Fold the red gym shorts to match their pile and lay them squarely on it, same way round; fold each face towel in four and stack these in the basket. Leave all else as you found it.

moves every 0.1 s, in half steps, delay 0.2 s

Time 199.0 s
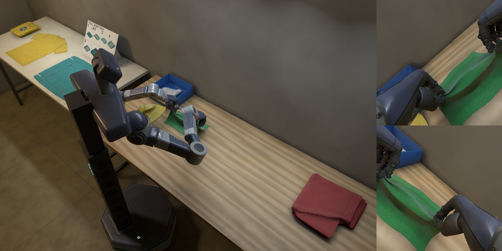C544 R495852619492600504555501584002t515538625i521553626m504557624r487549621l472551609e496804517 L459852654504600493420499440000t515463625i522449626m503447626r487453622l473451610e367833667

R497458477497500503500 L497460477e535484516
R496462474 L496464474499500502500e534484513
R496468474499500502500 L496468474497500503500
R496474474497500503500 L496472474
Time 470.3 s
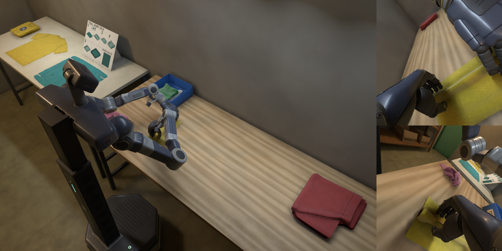C544 R430864607500600499412500548031t515524625i521570626m504570625r488571622l472573609e468822522 L451865644500600500413500549031t515476625i521430625m504430625r488429622l472428609e357826641

R500498500
R499498502
hold
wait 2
Rt500506500i500494500m500495500r500495500l501495500 Lt500494500i500505500m500505500r500505500l500505500
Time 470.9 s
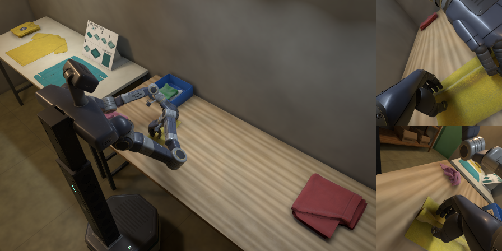C544 R431864607500600499413500548031t515524625i521570626m504570625r488571622l472573609e468822523 L451865644500600500413500549031t515476625i521430625m504430625r488429622l472428609e357826641

hold
Rt500506500i500494500m500494500r500495500l500495500 Lt500494500i500505500m500505500r500505500l501505500
Rt500505500i500494500m500494500r500495500l500495500 Lt500495500i500505500m500505500r500505500l501506500
Rt500504500i500494500m500494500r500495500l500495500 Lt500495500i500505500m500505500r500505500
Rt500505500i500494500m500494500r500495500l500494500 Lt500495500i500505500m500505500r500505500l500505500
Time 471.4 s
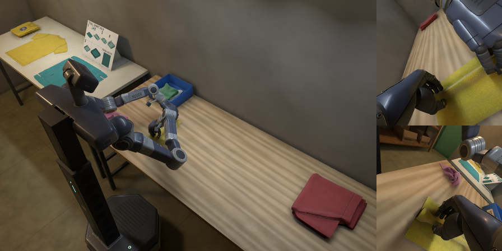C544 R431864607500600499413500548018t515530625i521563626m504563626r488565622l472567609e468822523 L451865644500600500413500549018t515469625i521436625m504436625r487435622l473434609e357826641

Rt500505500i500494500m500494500r500495500l500494500 Lt500495500i500505500m500505500r500505500l500505500
Rt500505500i500494500m500494500r500495500l500494500 Lt500495500i500505500m500505500r500505500l500505500
Rt500505500i500493500m500494500r500495500l500494500 Lt499495500i500505500m500505500r500505500l500505500
Rt500505500i500493499m500494500r500495500l500494500 Lt499495500i500505500m500505500r500505500l500505500
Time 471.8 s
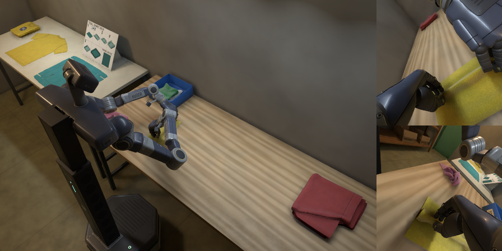C544 R430864607500600499413500548004t515536625i521555626m504556626r488558622l472559609e468822523 L451865644500600500413500549006t516464625i521442626m504442625r487442622l473441609e357826641

Rt500507499i500492498m500494499r500495500l500494500 Lt500494500i500506500m500505500r500505500l500505500
Rt500509499m500494499r500495500l500494500 Lt500492499i500507499m500506500r500506500l500505500
Rt501512496i499492497m500497498r500493500l501495500 Lt500493499i500509498m500506499r500506500l500506500
Rt503524491i498487495m501494496 Lt499496498i500505498m500507499r500505500
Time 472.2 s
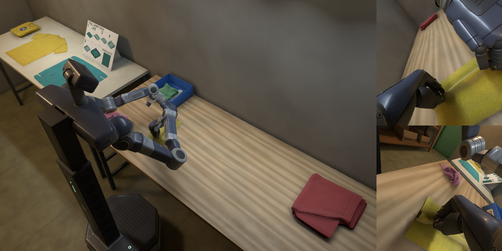C544 R430864607500600499413500548000t514536626i522552626m504551626r488552622l472552610e468822523 L451865644500600500413500549002t516462626i521445627m504447626r487448622l472447609e357826641

Rt505535484i497480491m501490494 Lt501482494i499512496m501505497
Rt505537483i497479491 Lt502469488i498517493m501508495
Lt504459482i497520491m501509494
hold
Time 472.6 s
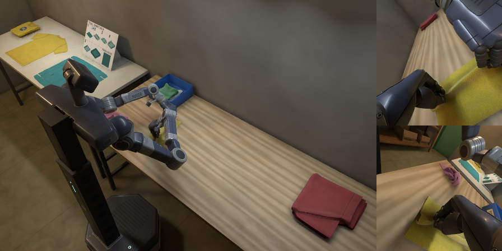C544 R430864607500600499413500548000t513538625i522551626m503551626r488547622l473549610e468822523 L451865644500600500413500549000t516464626i523448626m504449626r487453622l472451609e357826641

hold
hold
R496494500498500495500 L495492502498498495500
R493486501496500489500 L492484503494498489500
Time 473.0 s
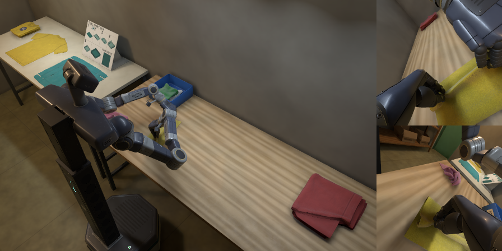C544 R431864607500600500412500548000t512539625i522550626m503551626r488547622l473549610e468822523 L451865644500600500413500549000t515461626i523446627m503449626r487453622l472451609e357826641

R490482502493500486500 L490480502491500485500
R489482504490500483500 L489480504492500483500
R491486505489500480500 L491486505491500481500i496522490
R492490503489500480500e514464543 L492490503487500479500
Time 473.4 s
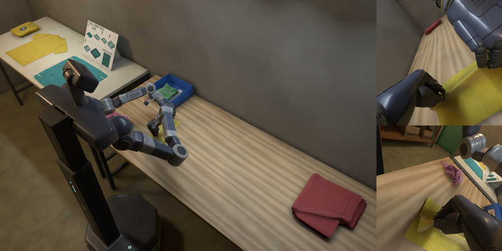C544 R429861608510599494413512548000t512538625i522550626m503551626r488547622l473549610e471817528 L450861644510599495413512548000t515461626i523446627m503449626r487453622l472451609e352830640

R493496501488500477500 L493496501486500478500
R496500500487500475500 L495500502486500476500
R494504499486500476500 L496504500486500476500
R494506499486500476500 L496504500486500476500t505463483
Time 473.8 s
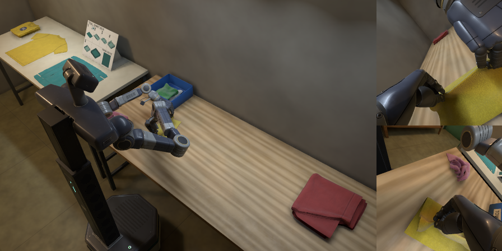C544 R429860608528595485417531546000t512538625i521550626m503551626r488547622l473549610e473810539 L450860645527595485417531546000t514461626i522445627m503449626r487453622l472451609e347834636

R496506500488502477500 L495506502488500477500
R497508501488500477500 L496508500488500477500
R496514498489500480500 L498512499489500480500
R498518499490500483500 L499518497490500483500i497524490
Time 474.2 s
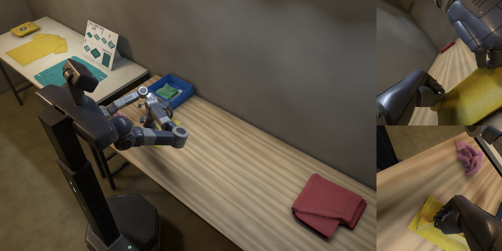C544 R429861608544587476424550542000t512539625i521550625m503551626r488547622l473549610e472806549 L449861645544587476424550542000t514460626i522445627m503448626r487453622l472451609e345839631

R501524498491500485500 L502524496491500485500
R502524496494500489500 L502524496494500489500
R502514496 L501514498
R499504497499500497500 L499504497499500497500
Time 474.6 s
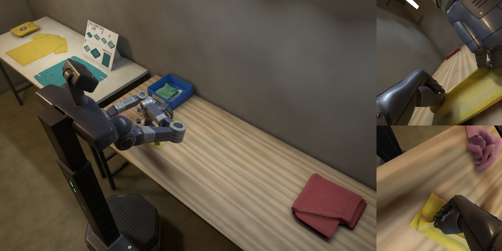C544 R430866608553579470431561539000t512539625i521550625m503551626r488547622l473549610e469805555 L450866645553579471430561538000t514460626i522445627m503449626r487453622l472451609e345841628

hold
hold
hold
hold
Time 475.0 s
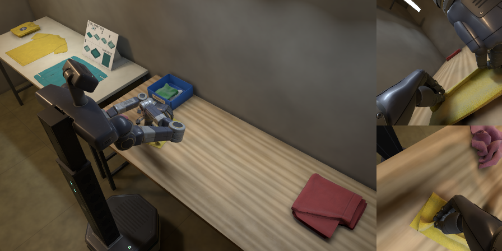C544 R430866608554578470431562538000t512539625i521550625m503551626r488547622l473549610e468805556 L450866644554579470431562538000t514460626i522445627m503449626r487453622l472451609e345841627

R499500497
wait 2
R496494500 L496492500
R490486502501500503500e501490507 L490484502502500501500e492496512
R485478504 L487478505501502503500e490496513
R483476508501500503500 L483476508501500503500
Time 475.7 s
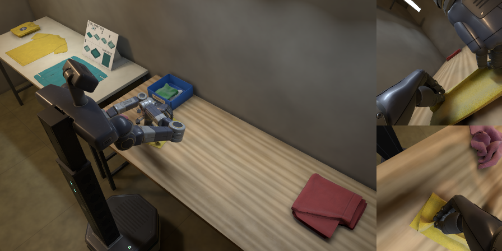C544 R429865608554579470431561538000t512539625i521550625m503551626r488547622l473549610e469804556 L449865645554579471431561538000t514460626i522445627m503449626r487453622l472451609e344841628

R481476509 L481474509501500503500
R478476510502500501500 L477474512501500503500
R473476512503500503500 L473476512503500503500
R467478514502500505500 L469480515505500504500
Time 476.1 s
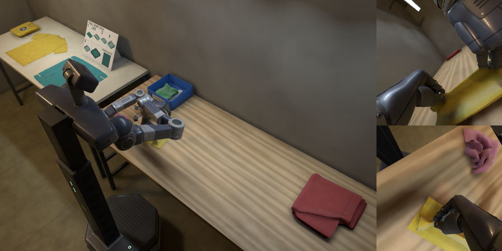C544 R425860610552580471430560539000t512539625i521550625m503551626r488547622l473549610e467802559 L445860647552580471430560539000t514460626i522445627m503449626r487453622l472451609e341841629

R464480517504500506500 L463480519504500506500
R463482519506500507500 L462482520503500508500
R475490513503500503500 L475488513501502503500
R489498504499500497500 L489496504499502497500
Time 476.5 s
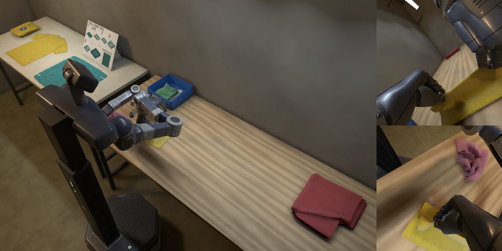C544 R417856614549583473427555540000t512539625i521550625m503551626r488547622l473549610e464802564 L437856652548583473427555540000t514460626i522445627m503449626r487453622l472451609e338841630

R502504496495500491500 L503502497497500492500
R510508491494500489500 L510508491494500489500
R513510490494500489500e496490509 L513512490492500488500
R513512490494500489500e497492507 L513512490494500489500
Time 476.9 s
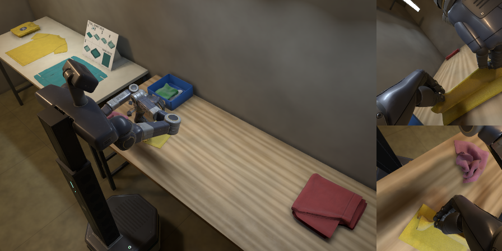C544 R417856614553580471430560539000t512539625i521550625m503551626r488547622l473549610e463801567 L437856652552580471430560539000t514460626i522445627m503449626r487453622l472451609e338841629

R513514490493500490500e498496505 L513514490496500489500
R511516490495500491500 L513516490495500491500
R511514490497500492500 L513514490494500493500
R510514491496500494500 L510512491496500494500
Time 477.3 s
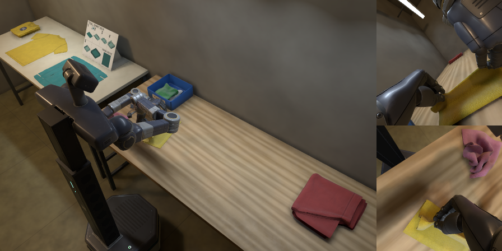C544 R420859613559574468435567536000t512539625i521550625m503551626r488547622l473549610e462800568 L441859650558574467435567536000t514460626i522445627m503449626r487453622l472451609e340842627

R507508494 L504508495
hold
L499498497
hold
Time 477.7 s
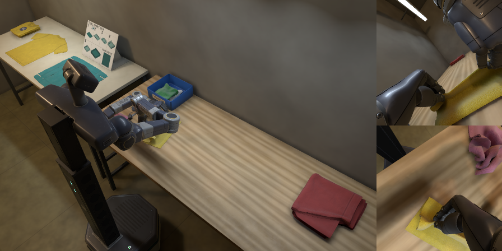C544 R422861612561572466437569535000t512539625i521550625m503551626r488547622l473549610e462801568 L442861649560572466437569535000t514460626i522445627m503449626r487453622l472451609e341842627

R499498497
R498494499 L498492499
R496488498 L498486499
R496482500 L496482500
R496480500 L496480500
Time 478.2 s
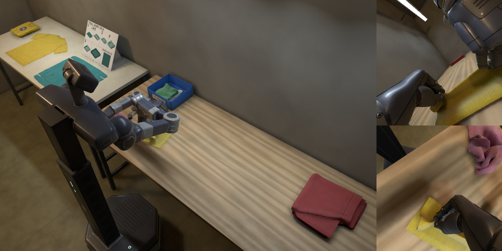C544 R421860612561572466437569535000t512539625i521550625m503551626r488547622l473549610e462800568 L442860649560572466437569535000t514460626i522445627m503449626r487453622l472451609e340842627

R496482500 L496480500
R496484498 L496484500
hold
hold
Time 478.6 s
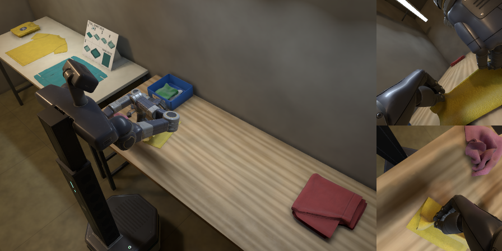C544 R421856612561572466437569535000t512539625i521550625m503551626r488547622l473549610e462799569 L441856649560572466437569535000t514460626i522445627m503449626r487453622l472451609e340842627

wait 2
R499498497t506531486i498485493m502492496r499502500l499502500 L502496496t504467486i497520492m501507496r500498500l500498500
R502496496t504513494i499501500m501504499r499507500l496511501 Lt502487494i499505497m501496498r500493500l498491501
Rt503489499i500514501m501513500r499524502l498520501 L503496497t501512499i499489499m501484500r499476502l499479501
R502498496t503481500i500521500m501517500r500524500l500520500 L503496497t500518499i496482499m501481500r499474501l500478500
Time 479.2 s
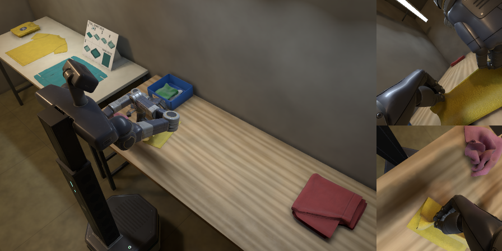C544 R421856612561572466437569535000t512539625i521550626m503551626r487548622l472550610e462798569 L441856649560572466437569535000t514460626i525446627m503448626r487452622l472450609e340842627

Rt503477500i500520498m501515499r501518500 Lt501523499i498483499m500483500r500483499l501486499
R501498498t500487500i500512499m500511500r501507498l501507499 Lt500514499m500492500r501494498l502493499
Rt500497500l501505499 Lt500505500l501496499
Rm500502500 Li500499500
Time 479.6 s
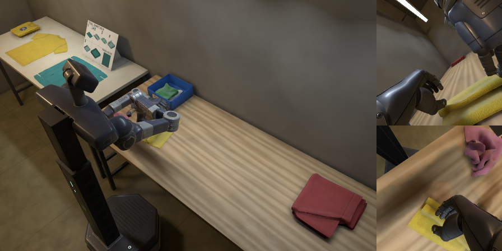C544 R421856612561572466437569535034t515522624i521571625m504569625r487573622l471571610e462798569 L442855649560572466437569535034t515478624i521429626m504428625r487427622l472428610e340842627

Ri500499500 Lt500499500
Lt500499500
hold
hold
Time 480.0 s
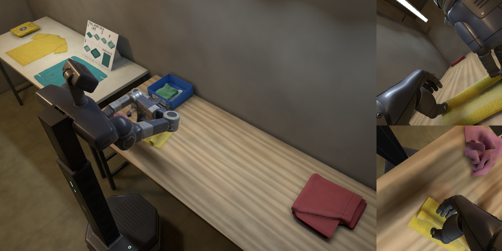C544 R421855612561572466437569535037t515521625i521573625m504572625r488573621l472575609e462798569 L442855649560572466437569535037t515480624i521427625m504427625r488427622l472425609e340842627

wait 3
R501494494505500504500t500492500i500508500m500508500r500508500l500508500 L502494496503500503500t500509500i500492500m500492500r500491500l500492500
R504490491507500510500t500484500i500516500m500516500r500514501l501514500 L506490496507500510500t500517500i500483500m500484500r500486501l500484500
R507488490509502515500t500478500i500522500m500521501r500520501l501518498 L509488495509500515500t500522500i500479500m500482501r500479500l500481497
R507488490510500517500m500516500r500516500 L510486493510500517500i500485500m500484500r500484500
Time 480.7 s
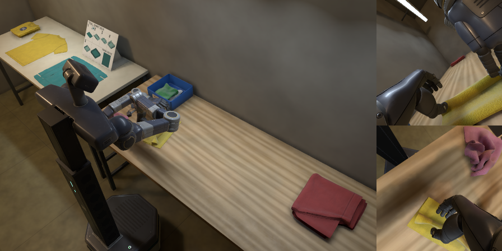C544 R421855612559574468435567536044t515517625i521576625m504576625r488577621l472579609e464799566 L442855649559574467436567536045t515483625i521423625m504423625r487423622l472420609e340841628

R508488488511500520500l500507498 L511486494511500520500l500494498e504482526
R510488487511500520500l499504498 L512486492513500521500
R510488487512500523500 L512486492514498524500
R513490486515500526500e523516438 L515488491515500524500
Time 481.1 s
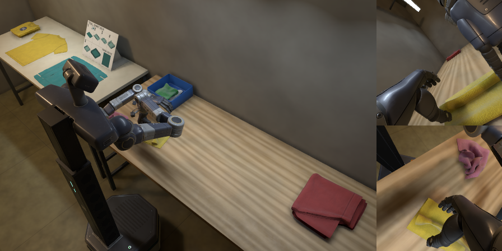C544 R423853610548584474427554541082t515498625i521596625m504595625r487596622l473595607e470802556 L444853649547584473427554541082t515502624i521405626m504405626r487404622l473405607e342838633

R514492484515500526500e519524432 L517490490515502526500
R515494485515500526500e512532429 L517492490514500528500
R515496485516500529500 L516496489516500527500
R515498485516500529500 L516498488518500528500
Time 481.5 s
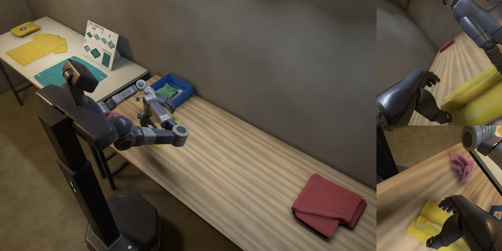C544 R425851607530594483418534546083t515498625i521596625m504596625r487596622l473594607e474807541 L447851647529594483418534546083t515503624i521405626m504404625r487404622l472403606e347832640

R517502486516500529500 L518502488517500530500
R517506486516500529500 L518504488516500529500
R516508488516500529500 L518506488516500527500
R518510488516500527500 L518508488516500527500
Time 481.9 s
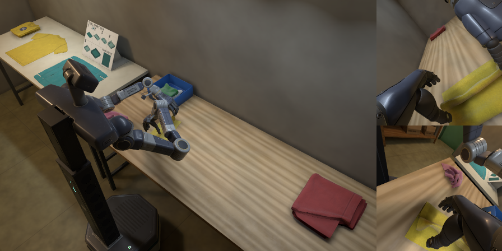C544 R428851605508600496413509548083t515498625i521596625m504596625r487596622l473594607e471817525 L451851646507600496413508549083t515503624i521405626m504404625r487404622l472403606e356823644

R518512488516500527500 L516510488515500526500
R516514489515500526500 L515512487515500524500
R513514490512500523500e475524472 L514514489514500524500
R513514490511500520500 L513514490513500521500
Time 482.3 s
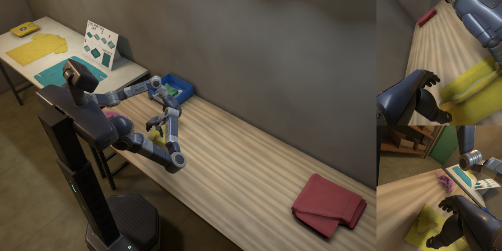C544 R432854603486599508414484548083t515498625i521596625m504596625r487596622l473594607e464826514 L454854644486599507414484548083t515503624i521405626m504404625r487404622l472403606e367815644

R513516490511500520500 L512514492512500518500
R512516492510500517500 L510514491510500517500
R510514493509500515500 L509512491509500515500
R506510496508500512500 L505510494508500512500
